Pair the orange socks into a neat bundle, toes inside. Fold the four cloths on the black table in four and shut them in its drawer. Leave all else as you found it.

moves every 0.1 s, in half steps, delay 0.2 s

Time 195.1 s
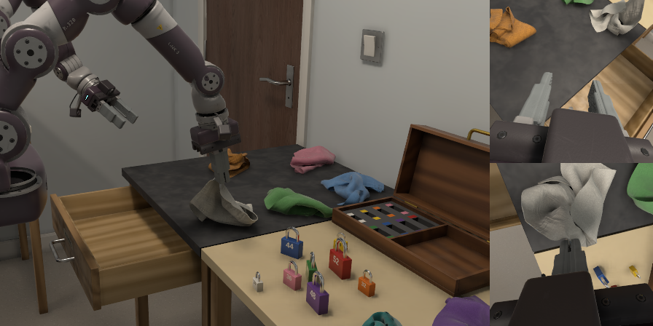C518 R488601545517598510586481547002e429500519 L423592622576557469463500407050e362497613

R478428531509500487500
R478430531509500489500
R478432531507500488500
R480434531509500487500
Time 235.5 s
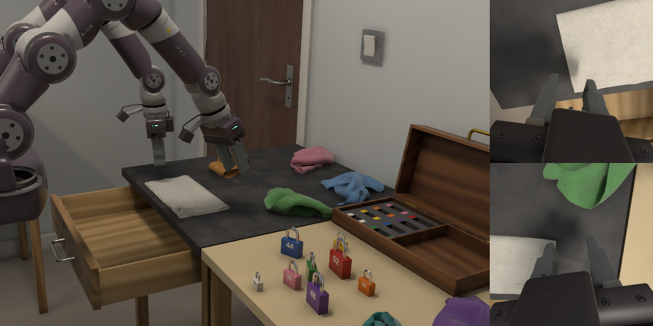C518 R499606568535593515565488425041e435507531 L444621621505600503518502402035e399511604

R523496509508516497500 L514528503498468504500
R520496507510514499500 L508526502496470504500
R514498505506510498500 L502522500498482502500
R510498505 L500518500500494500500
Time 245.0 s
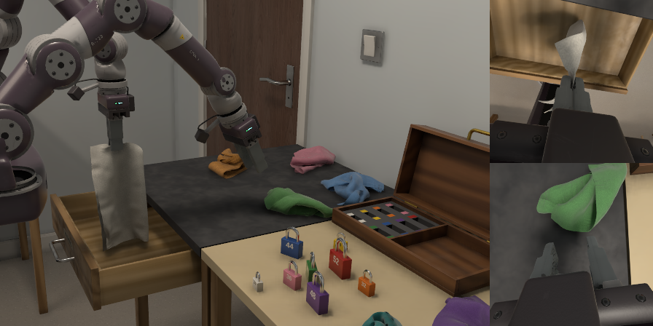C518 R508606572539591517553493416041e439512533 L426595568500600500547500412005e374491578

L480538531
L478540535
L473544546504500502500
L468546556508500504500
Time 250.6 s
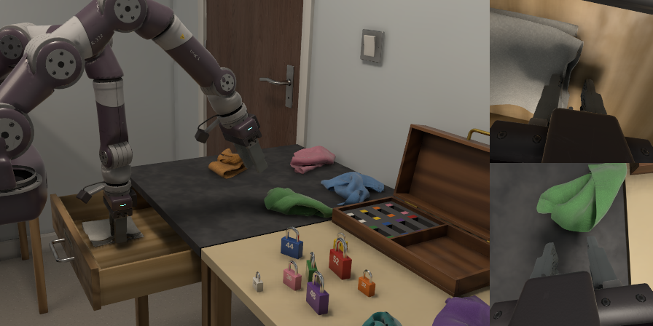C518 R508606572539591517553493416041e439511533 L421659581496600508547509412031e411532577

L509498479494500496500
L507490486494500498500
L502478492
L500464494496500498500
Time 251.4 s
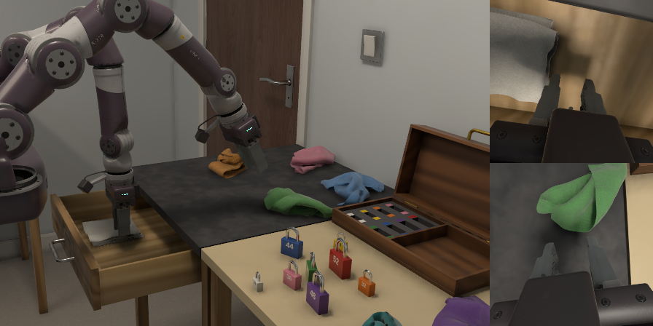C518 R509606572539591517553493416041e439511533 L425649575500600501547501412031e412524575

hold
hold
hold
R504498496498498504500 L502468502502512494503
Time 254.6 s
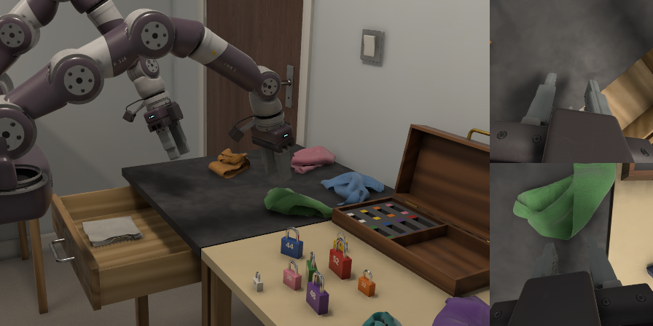C518 R525608567518597515562500421041e459524533 L465606595540591485463501407041e399501597

B548500499
B542500499
B530499499
B515499499
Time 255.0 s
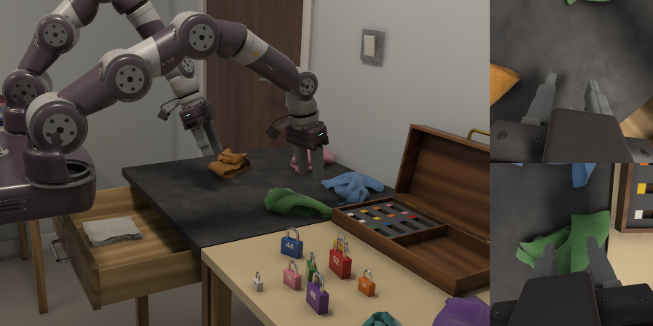C518 R546610576517598514561500421041e477524543 L485607605539591484462500407041e417501606

hold
hold
hold
L502502504
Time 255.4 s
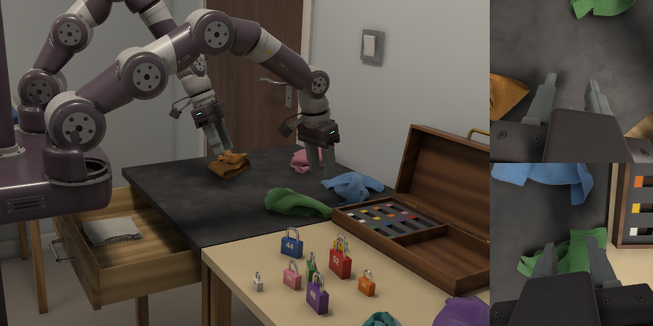C518 R548609577518597514561500421041e480523544 L488606606539591484462500407041e420500607

hold
hold
hold
hold
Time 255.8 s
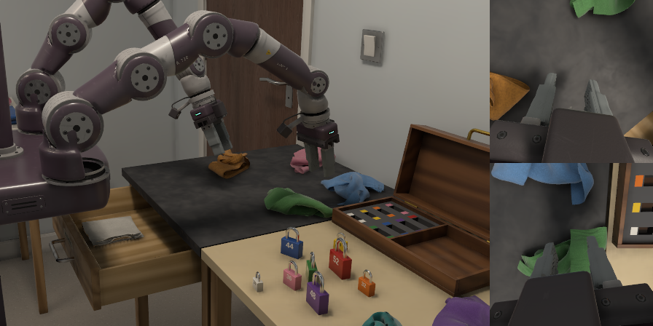C518 R549609577517598514561500421041e480524544 L488607606539591484462500407041e420501608

hold
R500504500500502500497
R502532500500510502500
R504560498498518502500
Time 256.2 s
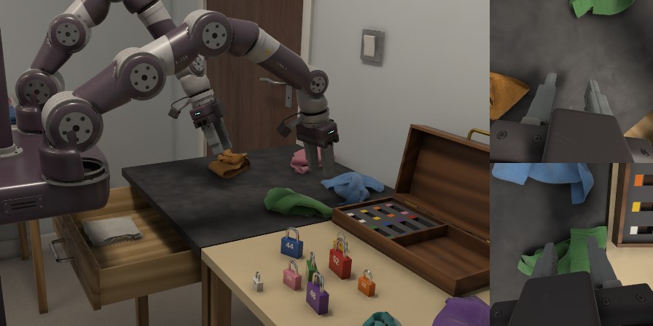C518 R548609577518597514561500421039e480524544 L488607606539591484462500407041e420501608

R506566498498522502500
R504556498498520502500
R500546498498512502500
R498538500500504500497
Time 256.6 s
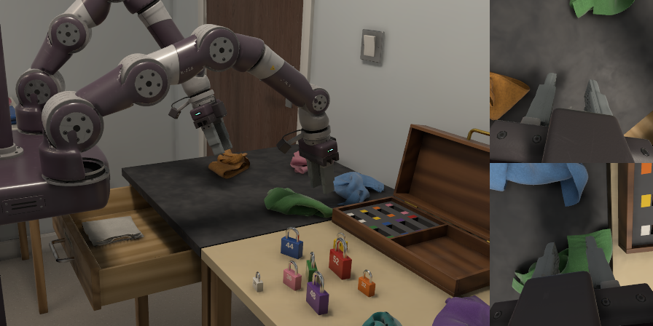C518 R550623577517598509549500413038e484533546 L488607606539591484462500407041e420501608

R496534500500500500497
R496528500
R496522498
R496512498
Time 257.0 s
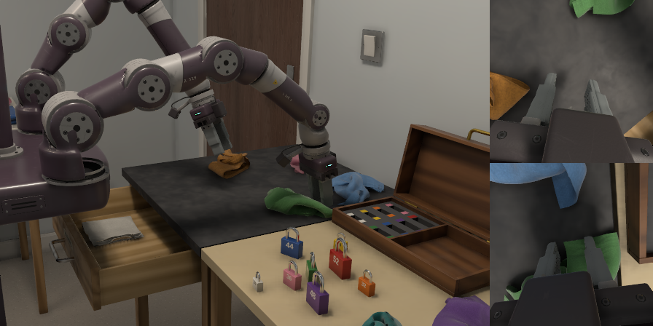C518 R550631577516598509547500412035e486538547 L488607606539591484462500407041e420501608

R496508498
hold
hold
hold
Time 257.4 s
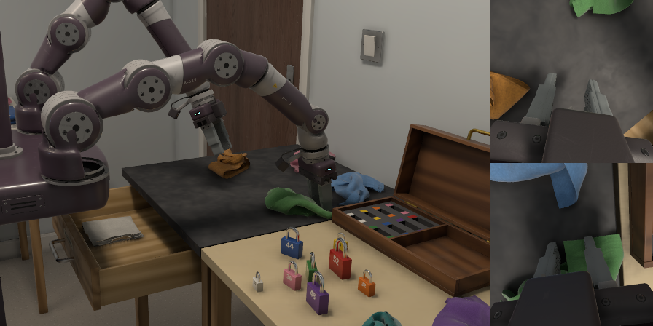C518 R550632577517598509547500412035e486539547 L488607606539591484462500407041e420501608

R498508496500500500494
R500506494502500500487
R500506494
R502506494500500502490
R502506492500500500490
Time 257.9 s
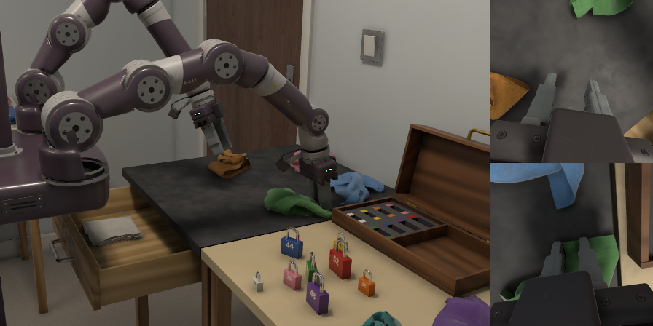C518 R550632576517598509547500412021e486539547 L488607606539591484462500407041e421501608

R502506492500500500496
R503506490
R503506490500500500495
R505506490500500500495
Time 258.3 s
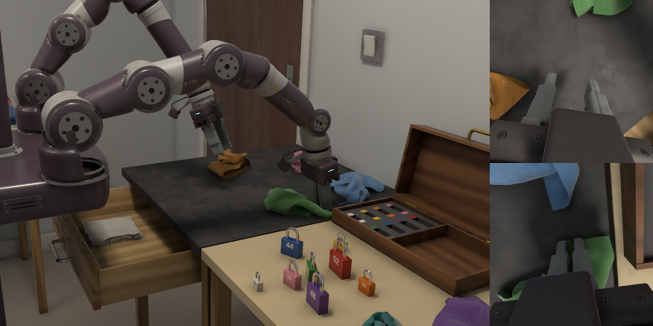C518 R551632575517598509547500412010e487539546 L488607606539591484462500407041e421501608

R502504492
R500504494
hold
hold
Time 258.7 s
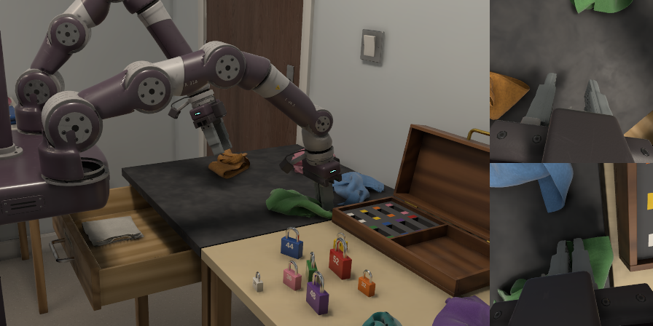C518 R552632574517598509547500412008e487540546 L488607606539591484462500407041e420501608

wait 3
R492486498502506498500
R488466499502514496500
R486452501502516496500
R484450501502514496500
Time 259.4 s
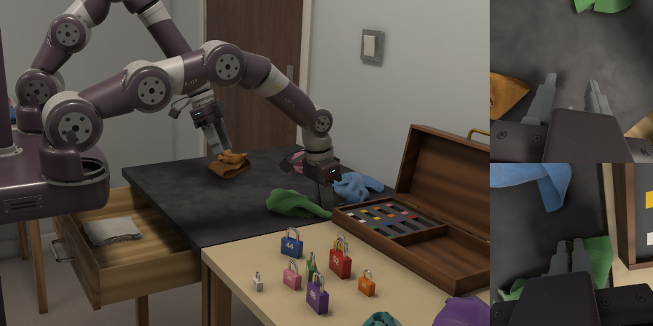C518 R552631573518598509545500411008e487538545 L488607606539591484462500407041e420501608

R484452501502514498500
R486456501500514498500
R492472502500510498500
R496490502
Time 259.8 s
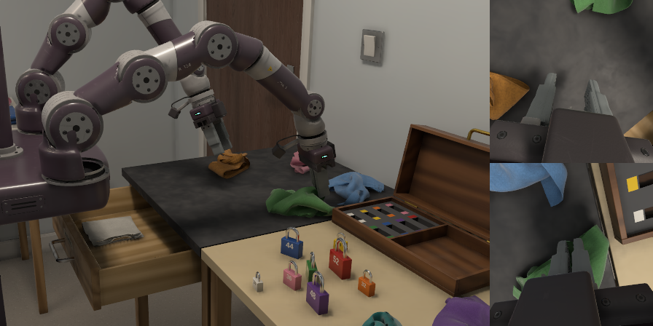C518 R549621574522597508535500406008e482528545 L488607606539591484462500407041e420501608

hold
hold
R492480502506510498500 L490496507500486500500
R488462505510522497500 L483492513500472500503
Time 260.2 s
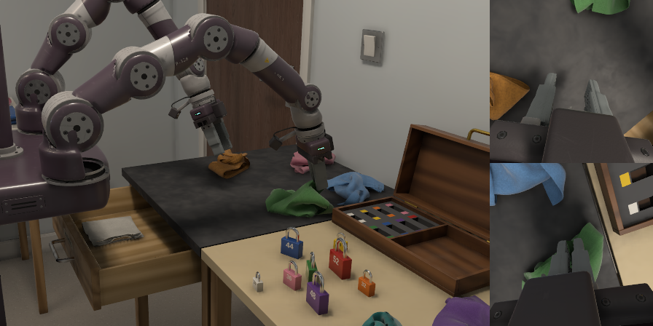C518 R548618574523597507530500405008e481526545 L488607606539591484462500407041e420501608

R484454507512526497500 L479490515500466502500
R484456507512524499500 L479492515500466502500
R486458507512524499500 L479494515500466502500
R484458507512526499500 L481494515500466504500
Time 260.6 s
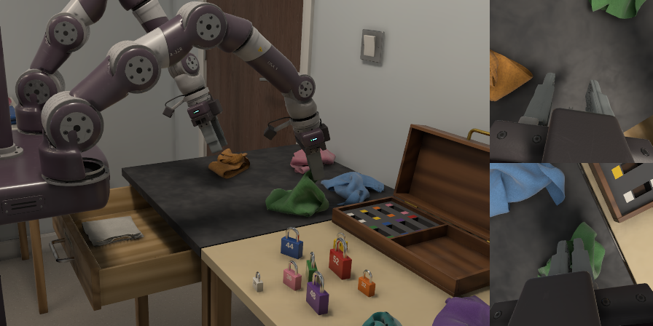C518 R545609575527596511513508401008e476518544 L484605609541591494485500401044e417498606

R481454509512526497500 L481492513500468504500
R481452511512526497500 L481492513500468500503
R481454511510524499500 L481492513502478492500
R481454511512524499500 L481492511503490486500
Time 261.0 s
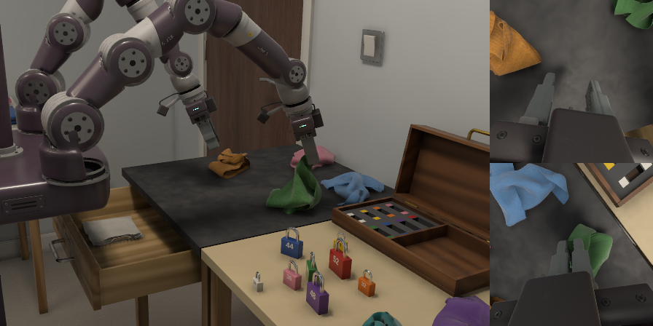C518 R543601577531594514496516401008e472512543 L481604612539592502506500400044e415496605

R479450511514524497500 L481492509501496482500
R477448513514520497500 L483490509503496482500
R477448515514518499500 L485488509503498482500
R477448517514520499500 L485490509503498482500
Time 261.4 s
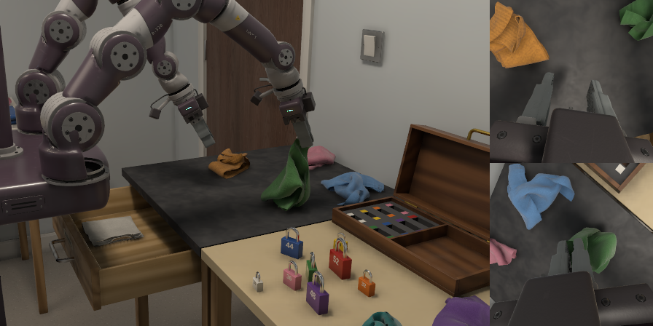C518 R539591580536592516479525406008e465506541 L478602614549587507514499401047e411494605

R475446519516520497500 L485490509503496480500e484498501
R473446519516520497500 L486490507505496480500
R475446517516520499500 L486488505505498482500
R475448517516518499500 L488488505503498482500
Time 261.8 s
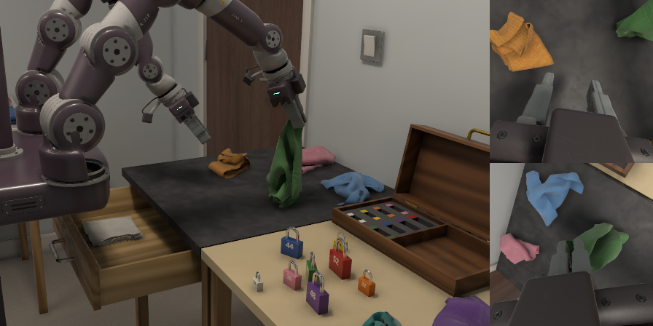C518 R533578584542588521464537414008e455499539 L475600617562578511517500401047e407493605

R477450517514518499500 L490490505503498482500
R477450517514520499500 L490492503503498482500
R477452517516520499500 L492492502503500480500
R479454515516518499500e484490495 L494492502503500480500e474524497
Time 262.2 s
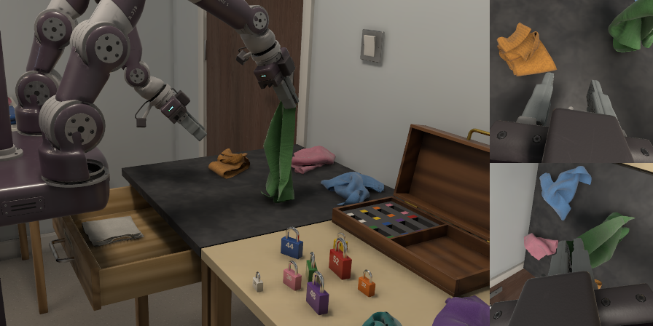C518 R528567588546585524452547426008e448494537 L472598618572569513518500402047e407493606

R479454513516518499500e476482493 L494492500505500482500
R477456511514518501500e486486495 L490494499505498482500e492520498
R479458513514516501500 L492494500503498482500
R481460515516518499500 L496494500503500482500
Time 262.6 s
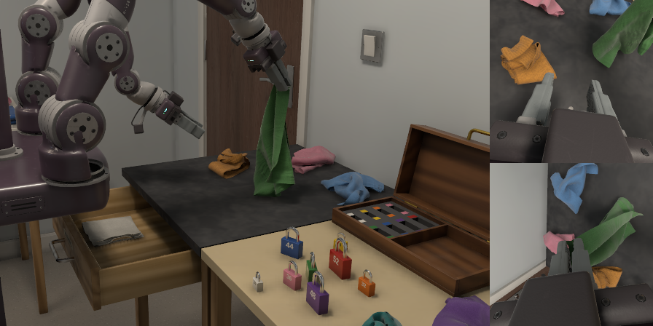C518 R525559590550582527444555438008e443492535 L472596618580558515518500402047e404496605

R481458513516518499500 L496494500503506482500
R479458513516518501500 L494492500503512482500
R481458511516518501500 L494492500503514480500
R483462511514516501500 L498494500503512482500
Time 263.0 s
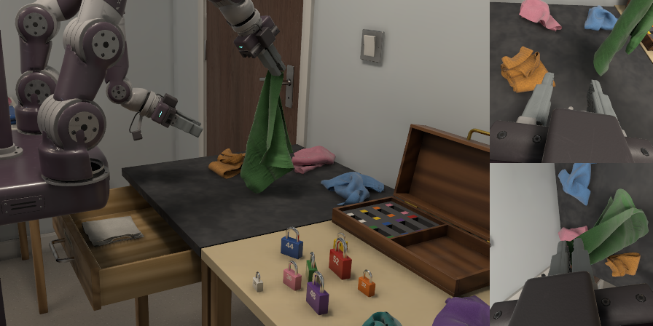C518 R521550594554579529436561452008e438489534 L471595618587547514516500401047e406500606

R490478507508510500500 L498496500501508490500
R496492502
L498498498500500498500
hold
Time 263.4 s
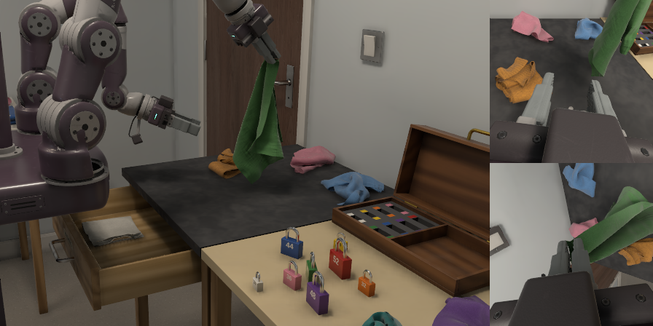C518 R518544596557577530432564464008e435488533 L470594619592538508509500400047e409504611

hold
hold
hold
hold
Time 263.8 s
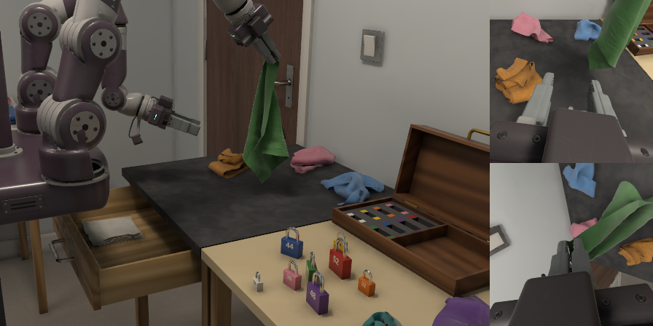C518 R518544596557577530432564464008e435488533 L471594618592537508509500400047e409504611

hold
hold
hold
hold
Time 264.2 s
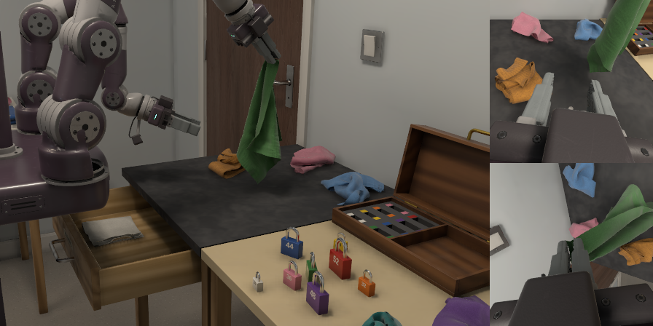C518 R518544596557577530432564464008e435488533 L471594618592537508509500400047e409504611

hold
hold
hold
hold
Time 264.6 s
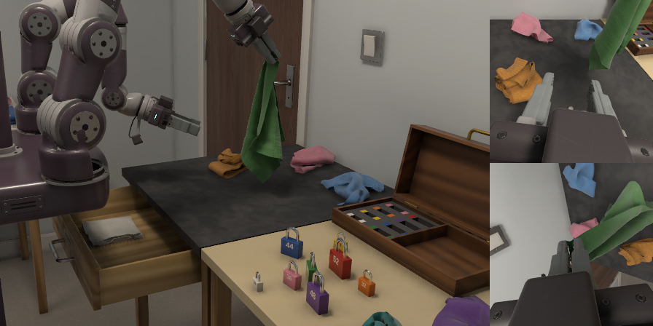C518 R518544596557577530432564464008e435488533 L471594618592537508509500400047e409504611

hold
hold
hold
hold
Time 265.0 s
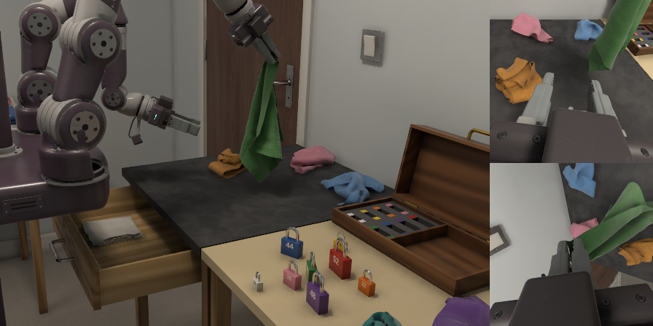C518 R518544596557577530432564464008e435488533 L471594618592537508509500400047e409504611

hold
hold
hold
hold
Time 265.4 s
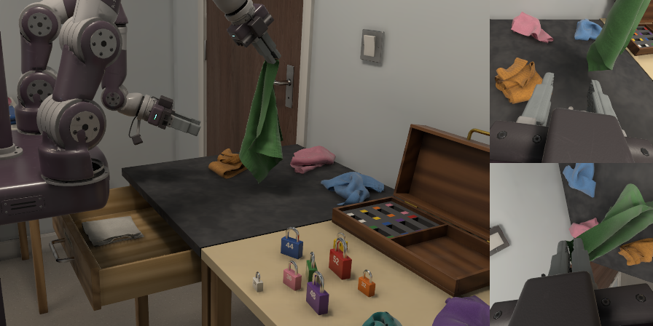C518 R518544596557577530432564464008e435488533 L471594618592537508509500400047e409504611

hold
hold
hold
hold
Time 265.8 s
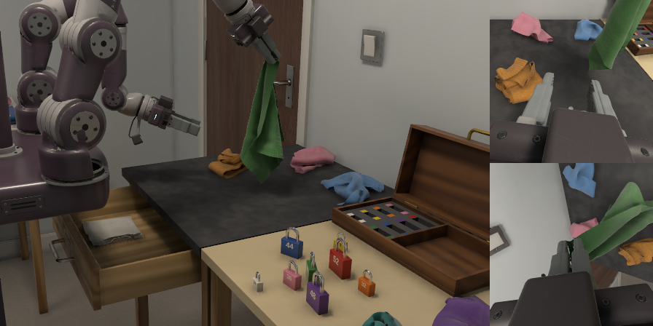C518 R518544596557577530432564464008e435488533 L471594618592537508509500400047e409504611

hold
hold
hold
hold
